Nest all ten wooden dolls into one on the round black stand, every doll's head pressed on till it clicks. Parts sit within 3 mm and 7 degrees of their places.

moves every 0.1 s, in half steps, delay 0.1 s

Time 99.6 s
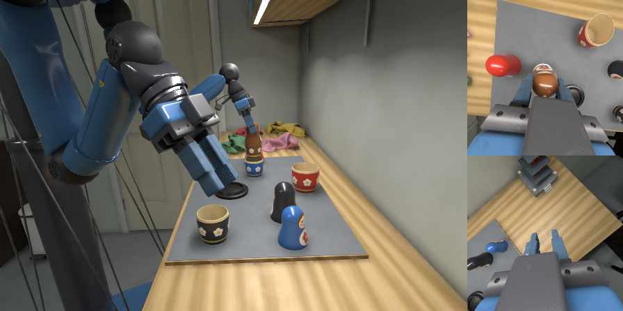C518 R495540336550581470449500414028e413544386 L515563510535594499499500400047e423543504

hold
L498512500
L500530498
L500550498500500498500
L498562500
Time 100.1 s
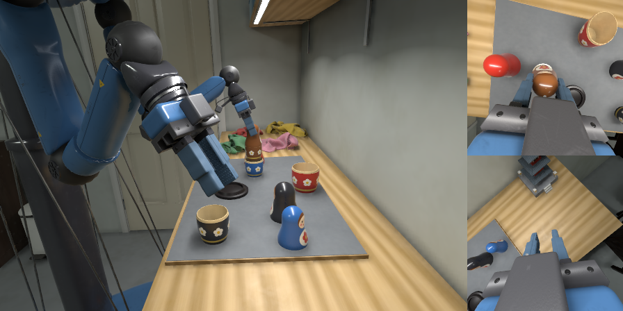C518 R495540336550581470449500414028e413544386 L515567510535594499499500400047e421544504

L498560500
L498548500
L498534500
L498524500
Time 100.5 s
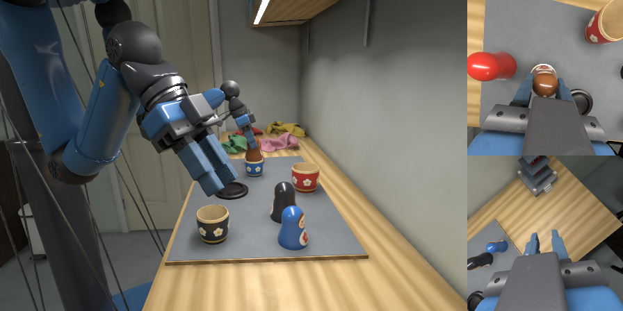C518 R495540336550581470449500414028e413544386 L515580510536593499499500400047e417544503

hold
L500502500500500500513
hold
hold
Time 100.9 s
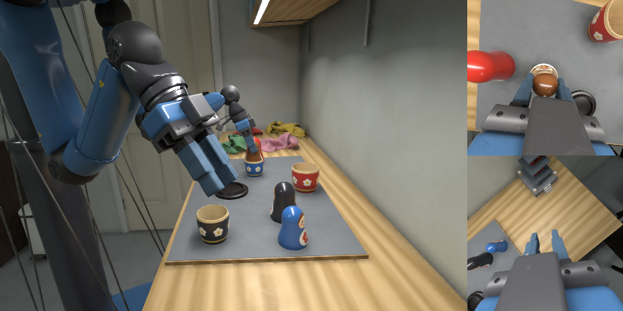C518 R495540336550581470449500414028e413544386 L515582510536593499499500400047e416545503

hold
hold
hold
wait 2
L500484500
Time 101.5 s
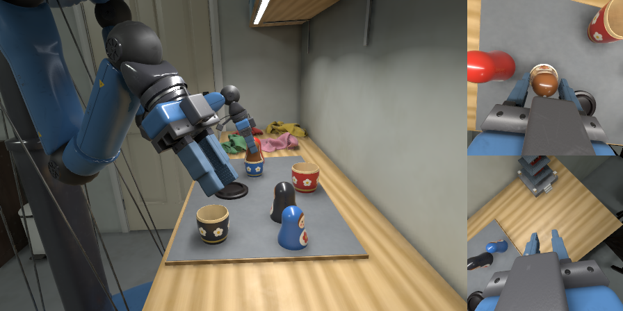C518 R495540336550581470449500414028e413544386 L515582510536593499499500400060e416545503

L500464498
L501442490
L504430474
L510446440500504500500
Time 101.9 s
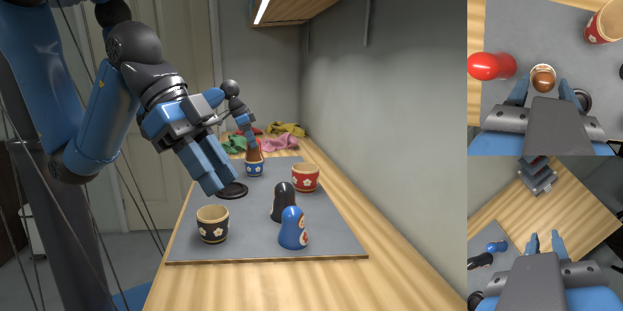C518 R495540337550581470449500414028e413544386 L515573508536593499499500400060e420544503

L514474409500510500500
L519496387500516500500
L520508373500522498500
L520514367500528496500
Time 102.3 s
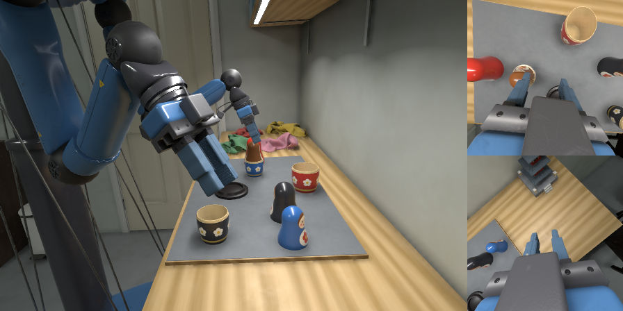C518 R495540336550581470449500414028e413544386 L519568487536593497490500401060e425543498

L520514367498534496507
L520514367496536496500
L518514367496538496500
L518514367498538496500
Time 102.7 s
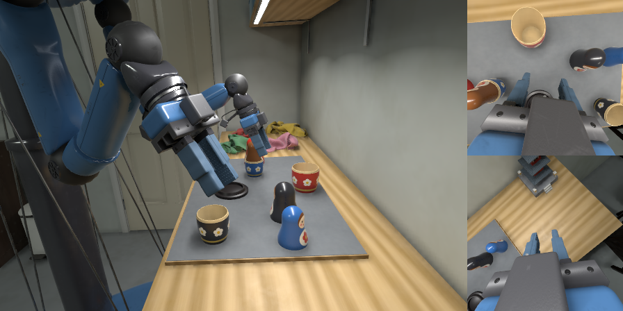C518 R495540336550581470449500414028e413544386 L523571458537592487466500406067e431540491

L521514365498536498500
L520514367496532498500
L520514369496530496500
L518516371498524498500
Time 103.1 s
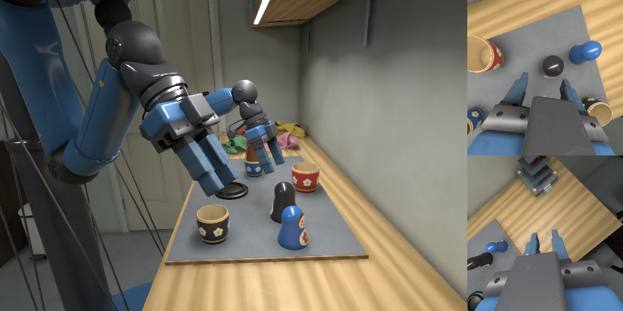C518 R495540336550581470449500414028e413544386 L527574429534591477443500418067e440534479

L518518377498516498500
L517516397
L513516421498502500500
L510512444
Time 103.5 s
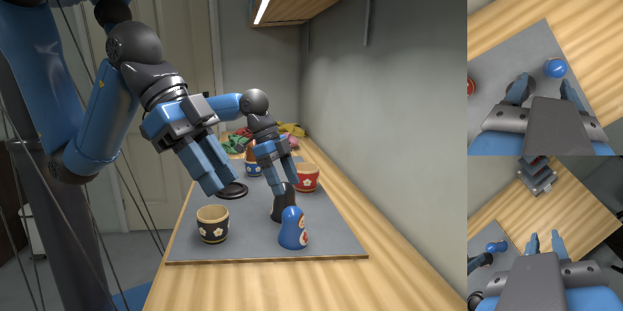C518 R495540336550581470448500414028e413544386 L531578406532591473435501424067e447526469

L506506464
L505502482
L502500492
hold
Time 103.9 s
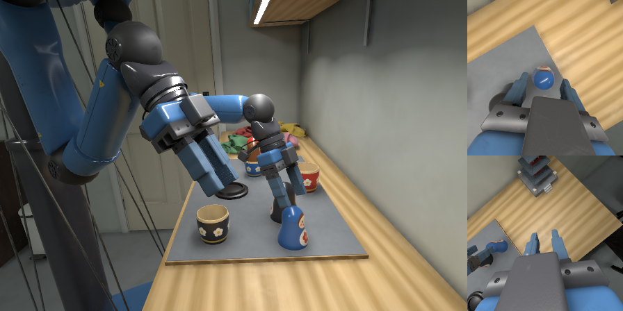C518 R495540336550581470449500414028e413544386 L532579397532591473435500424067e451520463

hold
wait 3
L500516500
L500534500
L500550500
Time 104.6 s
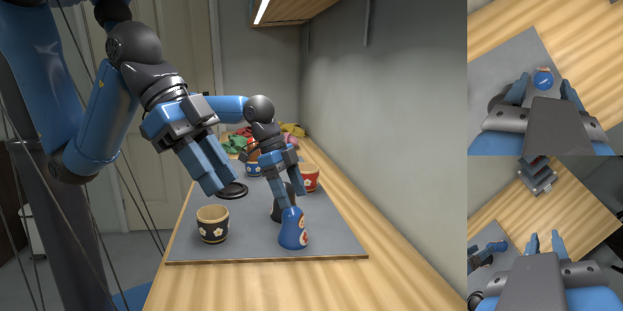C518 R495540336550581470449500414028e413544386 L532582397532591473435500424067e451520462

L500556500
L500548500
L500534500
L498516500
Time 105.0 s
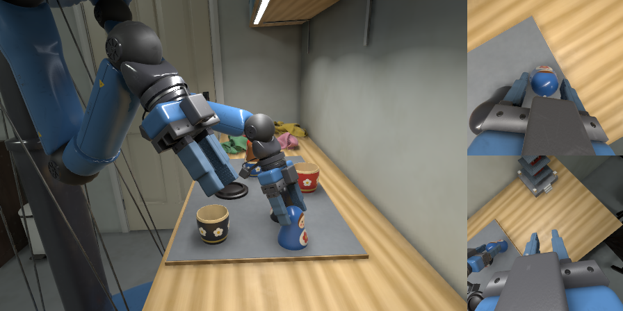C518 R495540336550581470449500414028e413544386 L532593397532591473435500424067e454516460

hold
hold
L500498500500500500460
L500500500500500500460
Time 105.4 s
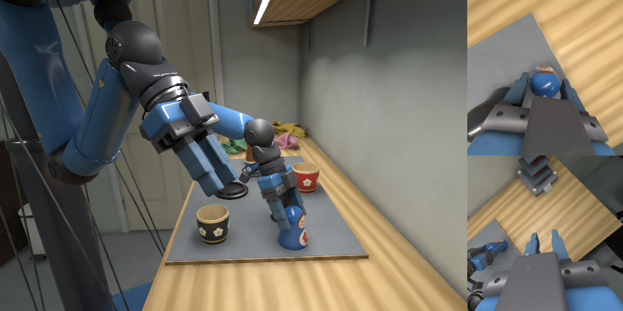C518 R495540336550581470449500414028e413544386 L532594397532591473435500424067e454516460

L500500500500500500460
hold
L500498502500500500460
L500498502500500500490
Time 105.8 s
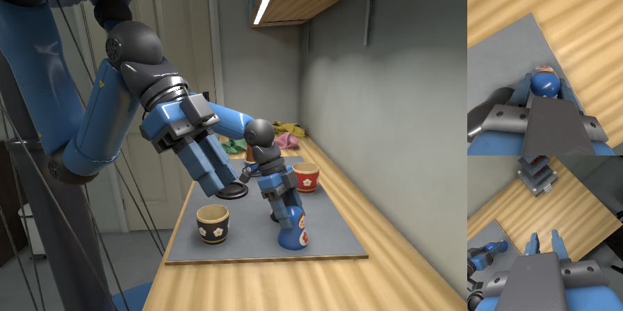C518 R495540336550581470449500414028e413544386 L532594397532591473435500424054e454516460

L500500500500500500490
L500500500500500500490
hold
hold
hold
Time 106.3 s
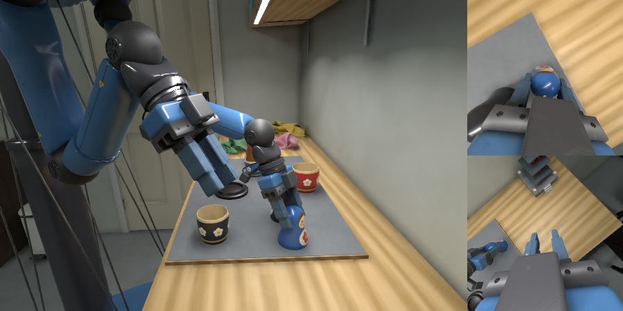C518 R495540336550581470449500414028e413544386 L532594397532591473435500424054e454516460

hold
L498484504
L497466510
L497444520
L496422530
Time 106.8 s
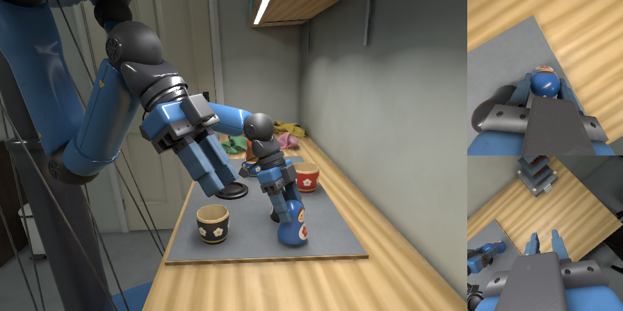C518 R495540336550581470449500414028e413544386 L532590398532591473435500424054e452519462

L493404542500498500500
L493398554500496500500
L489412573500492500500
L486434593500486500500
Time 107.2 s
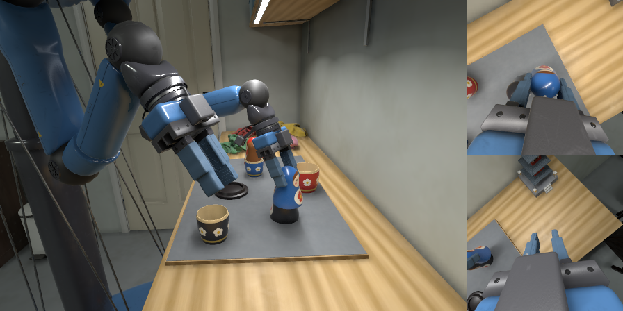C518 R495540336550581470449500414028e413544386 L530567411533590473438500422054e446528471

L485460609500478500500
L484478621502474502500
L484486627502470502500
L484488627500466500500
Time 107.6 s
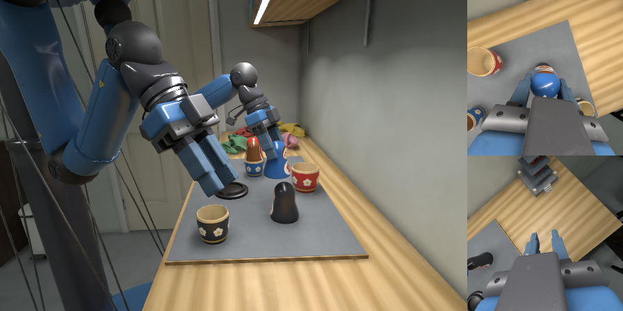C518 R495540336550581470449500414028e413544386 L527561433536591479450500413054e440534480

L482488627500464500500
L482488627502464500500
L482488629502464500500
L482488629500466500500
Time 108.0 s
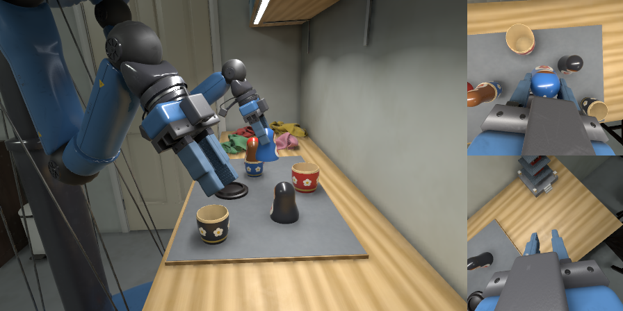C518 R495540336550581470449500414028e413544386 L522558464541591490478500403054e430541492

L482488629500470500500
L482488627502474500500
L482490621502482500500
L485492611502488500500
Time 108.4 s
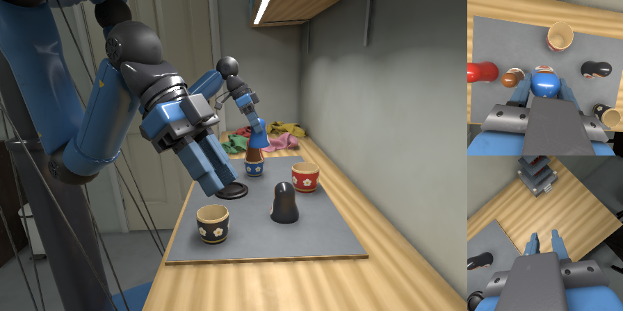C518 R495540336550581470449500414028e413544386 L519555488543590497495500400054e426542498

L486498593
L489502573
L493502552500498500500
L496502532
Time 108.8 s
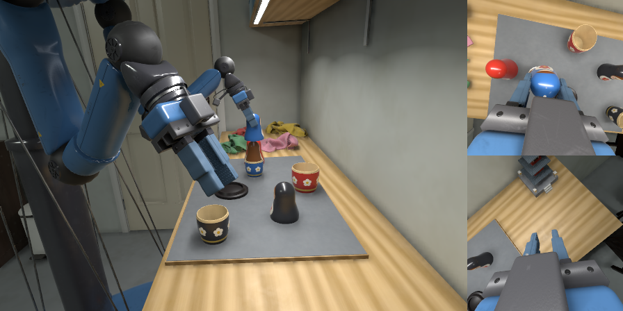C518 R495540337550581470449500414028e413544386 L516555507543590499499500400054e422543503

L497502516
L498500508
hold
L500500500
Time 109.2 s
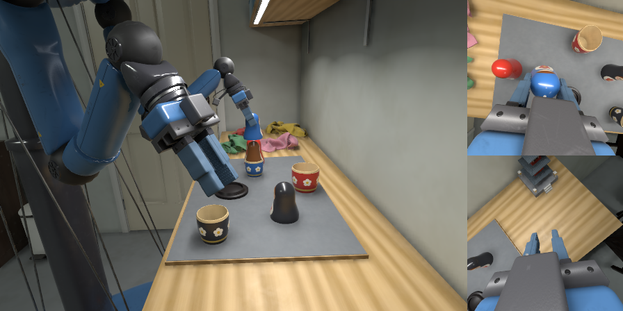C518 R495540336550581470449500414028e413544386 L515555510543591499499500400054e422543504

hold
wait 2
L500516500
L500536500
L500558500
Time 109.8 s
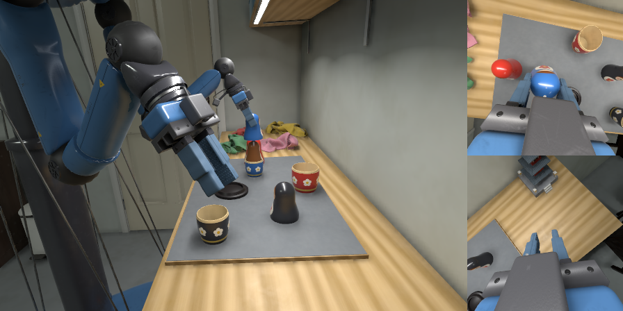C518 R495540336550581470449500414028e413544386 L515558510542591499499500400054e420544504

L500572500
L498570500
L498556500
L500540500
